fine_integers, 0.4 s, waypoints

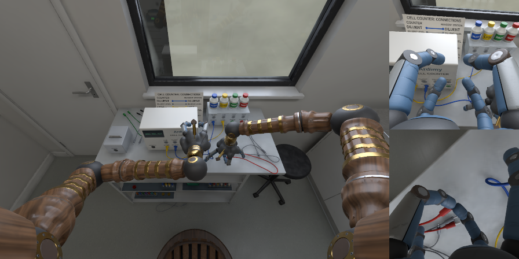R 602 -190 869, 0 0 -100, 99 11 0, 0, tips 0 -9 163, 119 0 175, 0 9 163, -121 0 175. L 608 -4 1142, 92 0 -39, 29 -67 68, 57, tips 0 38 179, 38 0 179, -1 -38 179, -38 0 179. Base. Head 0 50. Camera 114 -1 1742, 64 0 -77, 0 -100 0
60208,-18981,86902,20906,23440,-6,0,0,-910,16256,11914,31,17542,17,934,16259,-12123,11,17482,60766,-359,114211,21027,9356,13865,5655,0,3785,17864,3817,41,17908,-56,-3830,17928,-3799,19,17883,0,0,0,13,8743

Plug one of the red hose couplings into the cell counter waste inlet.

60226,-18947,87619,20915,23453,-32,0,0,-111,15606,11639,31,17657,15,-215,15410,-11734,11,17627,60797,-349,114214,21041,9363,13854,5622,0,3764,17851,3808,33,17913,-52,-3796,17916,-3810,26,17879,9,0,0,17,8745
